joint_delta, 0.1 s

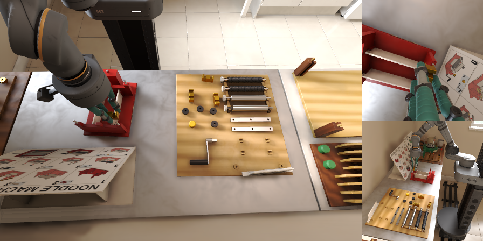R joints 16 -30 26 114 -13 47 -148, 533 34 137, -1 -1 -100, 50 86 -1, 30. Torso joints 768. Base. Camera 764 238 632, -37 3 -93, 3 100 2

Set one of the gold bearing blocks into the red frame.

R512516525484499485510490 B500500500
